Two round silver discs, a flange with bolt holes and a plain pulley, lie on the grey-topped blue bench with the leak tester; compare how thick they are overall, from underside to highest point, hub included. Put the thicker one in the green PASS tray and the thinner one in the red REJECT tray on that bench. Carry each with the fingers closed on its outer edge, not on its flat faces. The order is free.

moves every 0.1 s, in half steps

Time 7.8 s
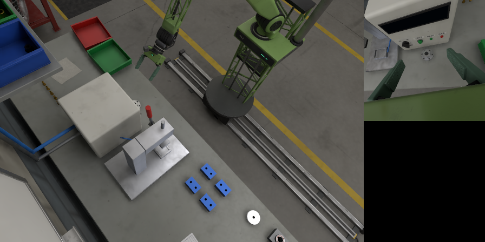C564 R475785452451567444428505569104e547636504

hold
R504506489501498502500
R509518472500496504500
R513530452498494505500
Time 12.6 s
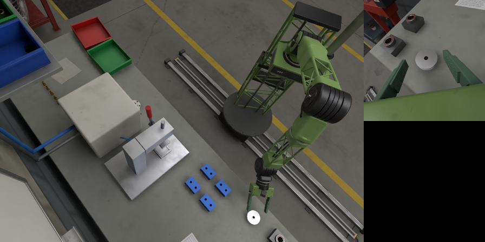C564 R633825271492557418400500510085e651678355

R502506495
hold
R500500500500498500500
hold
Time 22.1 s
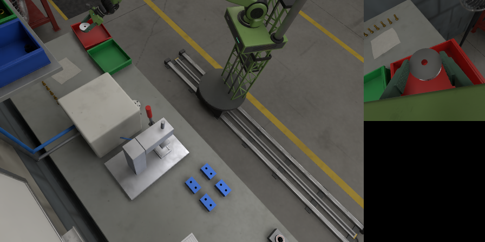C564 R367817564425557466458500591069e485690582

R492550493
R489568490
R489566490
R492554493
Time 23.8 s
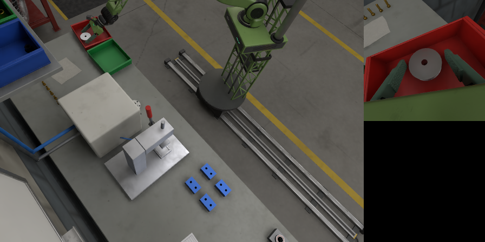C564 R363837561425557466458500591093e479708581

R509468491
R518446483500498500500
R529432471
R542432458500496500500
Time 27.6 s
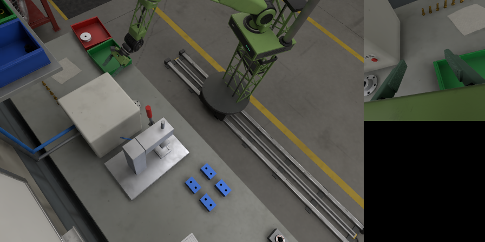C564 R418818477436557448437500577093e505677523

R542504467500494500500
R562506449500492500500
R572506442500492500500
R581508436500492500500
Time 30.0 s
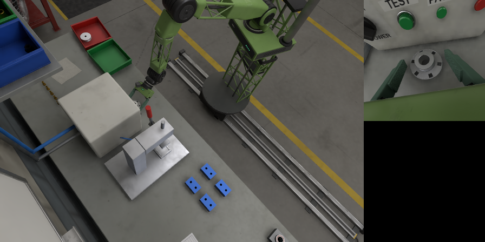C564 R459837429446558439425500566093e517688482

R496510495
R499502498
hold
hold
R500500500500500500460
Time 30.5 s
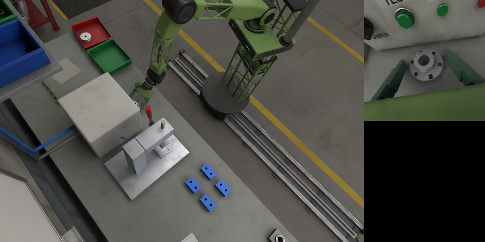C564 R459839428446557439425500566093e517690481

R500500500500500500460
R500500500500500500460
R500500500500500500460
R500500500500500500490
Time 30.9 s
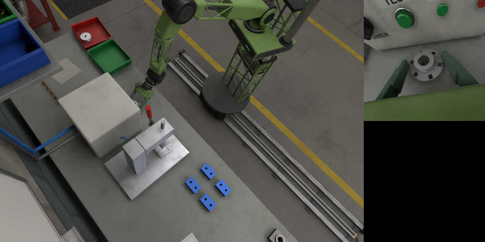C564 R459839428446557439425500566079e517690481

R500500500500500500490
R499498503500500500490
R496490524
R491478553500502500500
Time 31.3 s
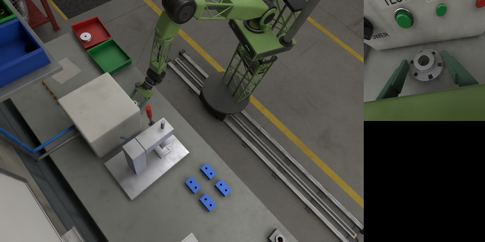C564 R459838430446558439425500566078e516689483

R481468577500504500500
R473462590500504500500
R463462596500506500500
R458460599500506500500
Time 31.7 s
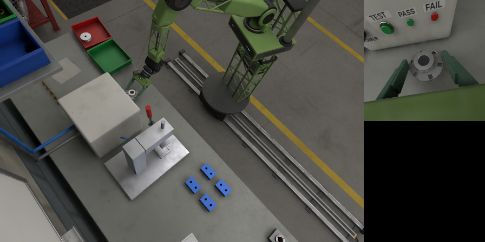C564 R453831448444558441427500569078e512681497

R455460598500506500500
R452462597500506500500
R447464595500506500500
R444468594500506500500
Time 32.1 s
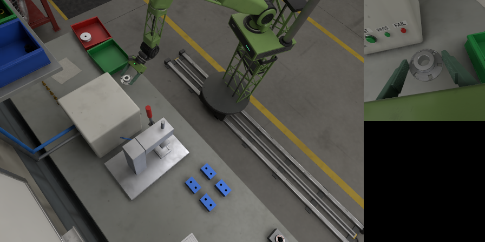C564 R444823469441558443430500572078e509674515

R440468594498506501500
R437470593498506501500
R434476590500506500500
R430478587500506500500
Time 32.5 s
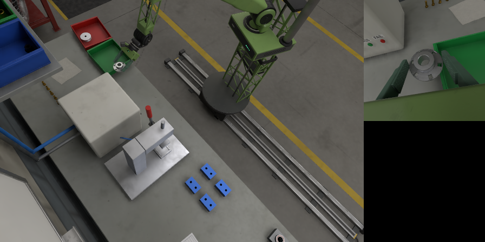C564 R431817489439557445433500575078e506671532

R427480585
R426486583501504502500
R431498574501506502500
R439504564
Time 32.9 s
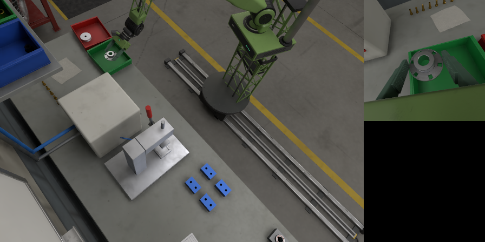C564 R415814506437557447436500577078e503673545

R451514547500504500500
R462518533
R480514514500502500500
hold
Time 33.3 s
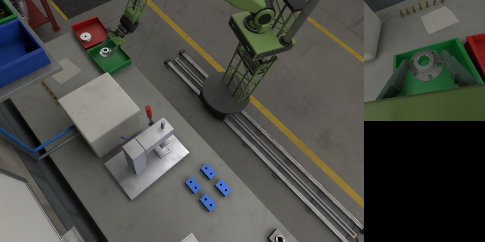C564 R407817514436557449437500578078e500678551

hold
hold
R494526496
R489550490
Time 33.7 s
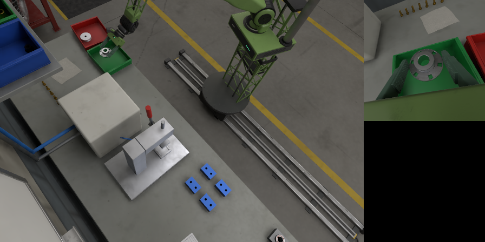C564 R407818514436557449437500578078e499679550

R484568485
R485566487
R487554491
R490544492
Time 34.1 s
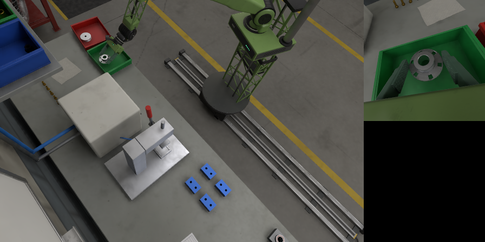C564 R404833511436558449437500578078e494692548

R495528494
R497518495
R499508498
hold
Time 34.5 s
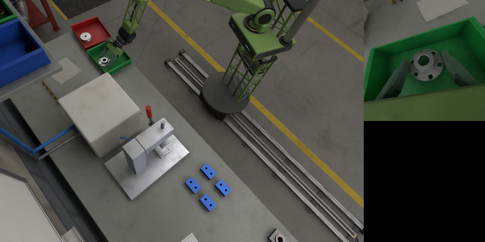C564 R403837510436557449437500578078e492696547

R500500500
hold
R500500500500500500517
R500500500
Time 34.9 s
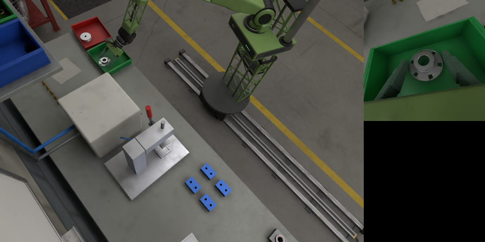C564 R403837510436557449437500578087e492696547

hold
hold
R501496502
R504476505
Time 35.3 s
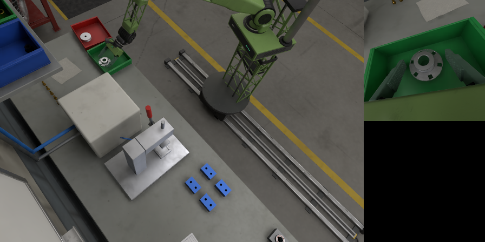C564 R403837510436557449437500578096e492696547

R510452508
R517428512
R521416517
R529412524
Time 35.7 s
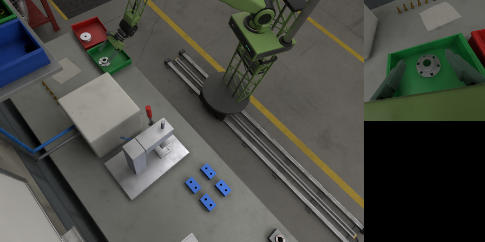C564 R406824512436557449438500578096e497684549

R534414531
R536424530
R532438527
R528452522
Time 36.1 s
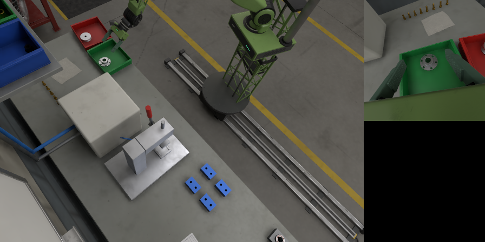C564 R414806519436557449438500578096e505667554

R522462519
R514480511
hold
R500502500
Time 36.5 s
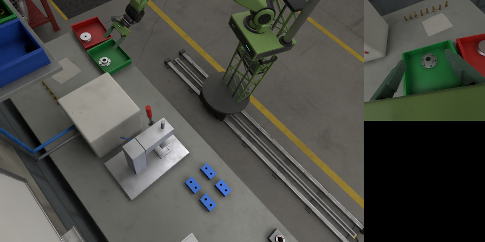C564 R417802521436557449437500578096e508662556

hold
hold
hold
hold
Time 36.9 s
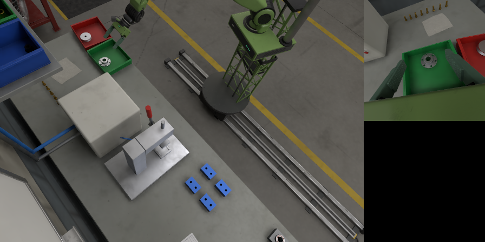C564 R417802521436557449437500578096e508662556

hold
hold
hold
hold
